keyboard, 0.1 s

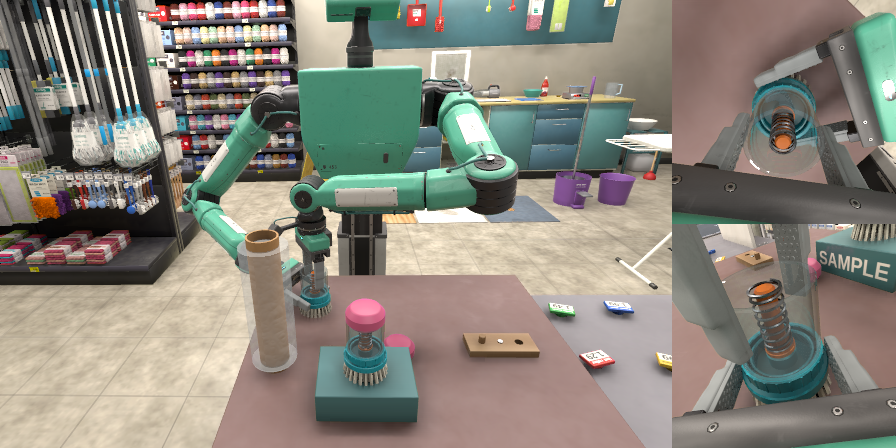R -66 537 828, 82 29 -50, -52 1 -85, 75. L -67 480 828, 0 100 0, -40 0 92, 65. Camera 573, -1 38 92, 100 3 0

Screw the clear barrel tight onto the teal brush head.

R> x5 L> e11 x6
